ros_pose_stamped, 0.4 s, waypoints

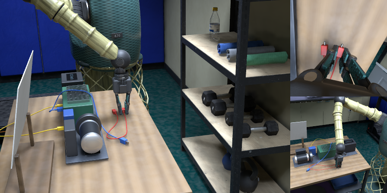R 659 -97 818, 1 0 -100, 15 99 0, 15. Base. Camera 2350 -498 1530, -90 27 -35, 30 95 -3
pose: {position: {x: 0.6588, y: -0.0966, z: 0.8184}, orientation: {x: 0.074, y: 0.997, z: 0.000, w: 0.007}}
gripper: {position: 0.0153}
base: {forward: 0.0000, left: 0.0000, turn_left: 0.000}

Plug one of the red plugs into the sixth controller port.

pose: {position: {x: 0.6800, y: -0.1144, z: 0.8687}, orientation: {x: 0.163, y: 0.987, z: 0.000, w: 0.009}}
gripper: {position: 0.0124}
